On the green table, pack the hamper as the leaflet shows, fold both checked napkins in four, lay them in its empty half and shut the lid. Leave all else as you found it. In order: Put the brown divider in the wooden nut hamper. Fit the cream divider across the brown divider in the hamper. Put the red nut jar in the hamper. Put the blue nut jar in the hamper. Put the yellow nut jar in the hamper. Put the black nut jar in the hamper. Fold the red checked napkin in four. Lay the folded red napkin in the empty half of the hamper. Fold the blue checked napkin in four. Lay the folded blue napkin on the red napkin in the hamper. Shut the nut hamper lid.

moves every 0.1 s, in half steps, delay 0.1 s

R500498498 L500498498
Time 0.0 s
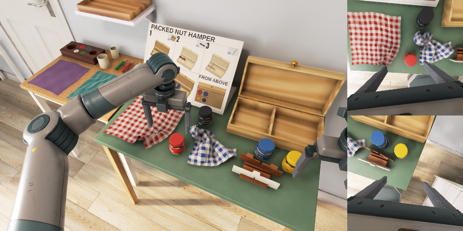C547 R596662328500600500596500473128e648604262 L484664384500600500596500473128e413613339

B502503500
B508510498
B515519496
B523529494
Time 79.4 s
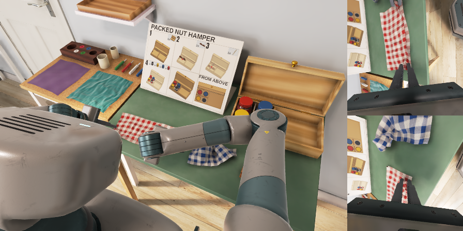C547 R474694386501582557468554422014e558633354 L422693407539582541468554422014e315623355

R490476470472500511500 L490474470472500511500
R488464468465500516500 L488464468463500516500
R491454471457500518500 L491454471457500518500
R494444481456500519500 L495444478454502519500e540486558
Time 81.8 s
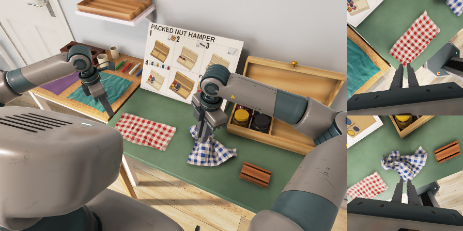C547 R515668373491600500549505413014e595616332 L423671412511599499549493413014e338619381

R585492485502450493500 L507500515496450506500
R585492485502450493500 L506502513496450508500
R587492484501450491500 L506504511498450507500
R585492485503450491500 L506504511498450507500e522498516
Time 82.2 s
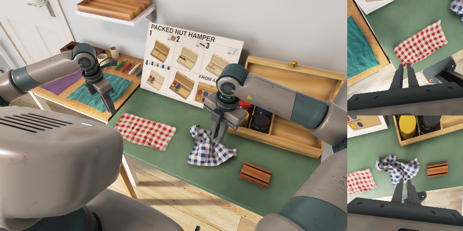C547 R529668371494600499571504430014e602614324 L424672414508600499572493431014e341619384

R580492487504452492500 L505506509498450507500e519496515
R570494488502460493500 L506510511497456505500
R553494489501468496500 L506516513497466505500
R535496493501478496500 L506528513497478503500
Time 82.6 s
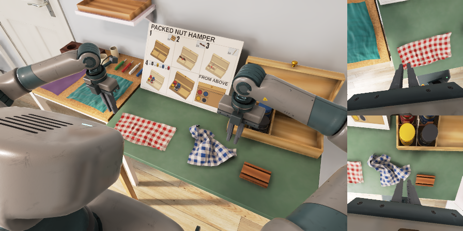C547 R542667369498600500587502451014e607613316 L425673416505600499588495453014e343619386

L506544511499488503500
R508498498 L504554507500494500500
L503556503
L502544499
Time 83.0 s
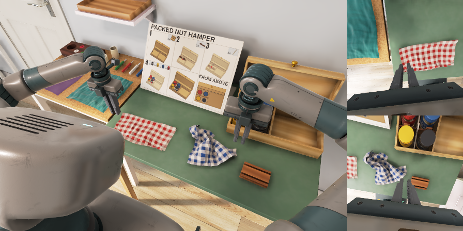C547 R546666369500600500591500459014e609613314 L426679418503600498592496462014e346621387

hold
L499510498
hold
hold
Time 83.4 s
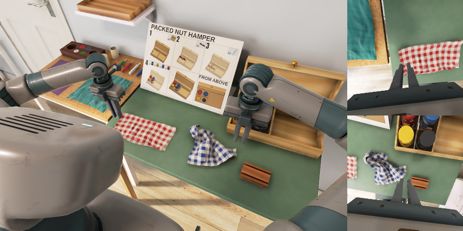C547 R546666369500600500591500459014e609613314 L426685419504600499592496462014e345624386

hold
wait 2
L503510497500496500538
L506524494500494500500
L508540493500492500500
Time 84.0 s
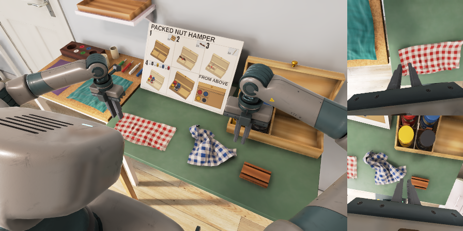C547 R546666369500600500591500459014e609613314 L426686419504600499593496463038e345624386

L508546493
L505550496500496500500
L503548497
L501540497
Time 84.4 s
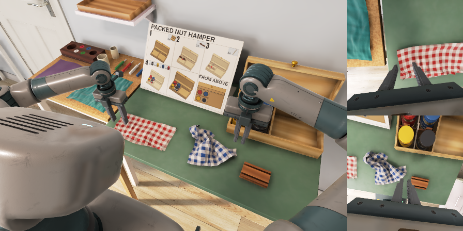C547 R546666369500600500591500459014e609613314 L427693418504600499594496466052e346627386

L501532497
hold
L499508498
hold
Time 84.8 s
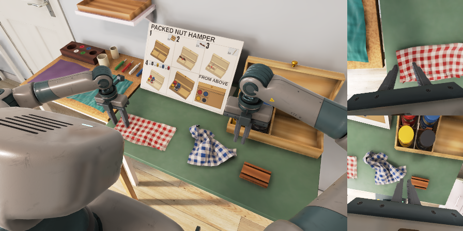C547 R546666369500600500591500459014e609613314 L427698418504600499594496466052e346630386

hold
L499506498500500500460
L499506498500500500460
L503506495499500498490
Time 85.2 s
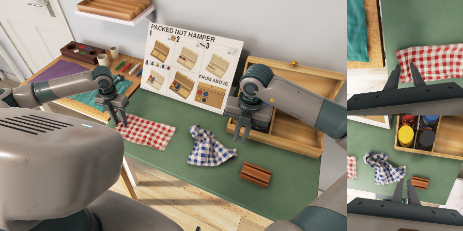C547 R546666369500600500591500459014e609613314 L427698418503600499594496466019e346630386

L498506494500500500494
L498506494500500500490
L500504494500500500490
L499504496500500500495
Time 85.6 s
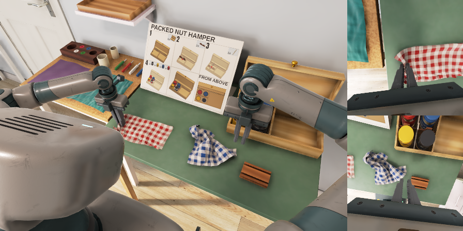C547 R546666369500600500591500459014e609613314 L427698418504600499594496466014e346630386

L499504496498500501494
L499504496498500501495
hold
hold
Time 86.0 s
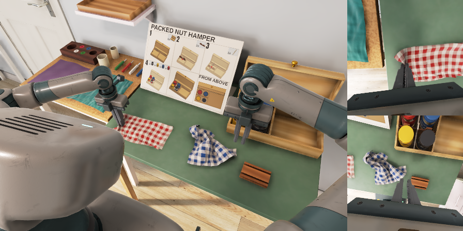C547 R546666369500600500591500459014e609613314 L427698418504600499594496466003e346630386

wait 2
L504486494501500502500
L512466492501500504500
L525438488502502506500
L541416483502502508500
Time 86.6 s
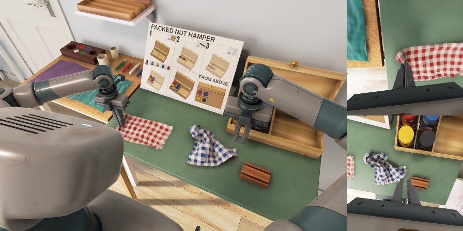C547 R546666369500600500591500459014e609613314 L428695417503600499594497466002e347630386

L553404476e555462539
L566402470501502504500e564458542
L572402468
L575406465501504502500
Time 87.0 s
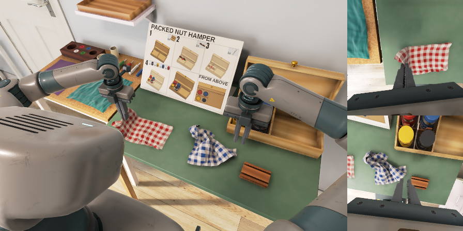C547 R546666369500600500591500459014e609613314 L437681414500600500594500465002e354624391

L574422468502504506500e581458541
L570446469504504513500e591444542
L564482471510502524500e608432543
L559512475512502532500e620428541
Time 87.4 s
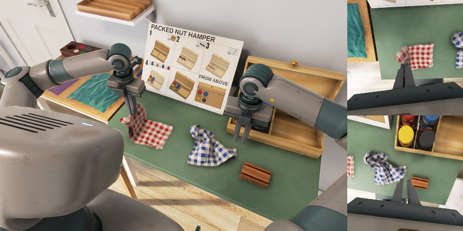C547 R546666369500600500591500459014e609613314 L448670409496600501593504463002e366617398

Re499502503 L559540475514502536500e636432536
L561556474516502535500e644446529
L562562471515502533500e650460521
L560564472514504531500e651466512
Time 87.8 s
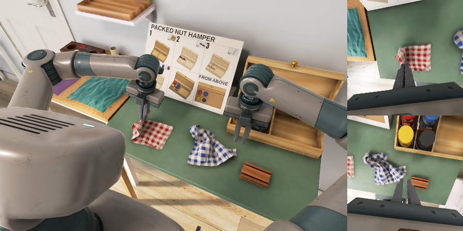C547 R546666369500600500591500459014e609613314 L458676405477597509590525463002e386606404

L555558476511502526500e632488505
L546550481509502520500e609500500
L541546483505502515500
L534544483504502511500
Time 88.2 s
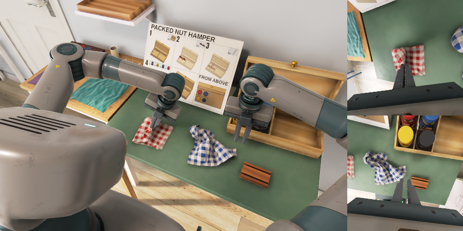C547 R546666369500600500591500459014e609612314 L467685402463592515585539464002e408603405

L532540483503502510500
L527534485504502507500e563516492
Re499498503 L520522489e544504494
hold
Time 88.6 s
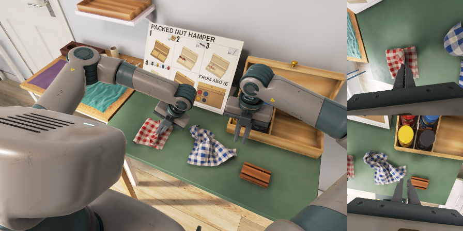C547 R546666369500600500591500459014e609612314 L472692399459589517582545464002e419606404

L503504497500500500500
hold
hold
L497498499
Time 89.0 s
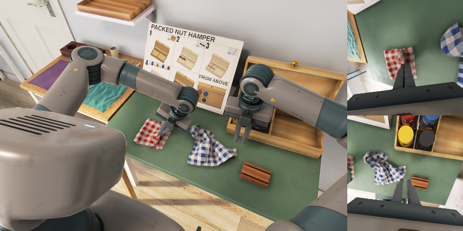C547 R546666369500600500591500459014e609612313 L473693399458589517582545464002e422606404

hold
hold
L496498499
L494498500
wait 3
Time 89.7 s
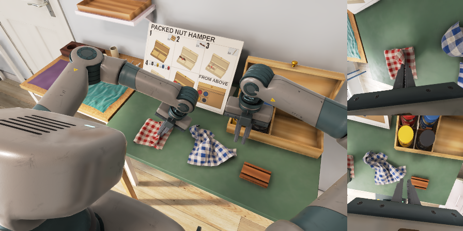C547 R546666369500600500591500459014e609612313 L473693399458589517582545464002e422606404

hold
R497498499500500500540 L497498499500500500540
R497498499500500500540 L497498499500500500540
R497498499500500500521 L497498499500500500540
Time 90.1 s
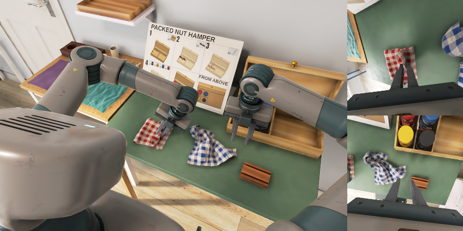C547 R546666369500600500591500459050e609612313 L473693399458589517582545464026e422606404

L497500499500500500511
hold
hold
L499498498
L503494497499500496500
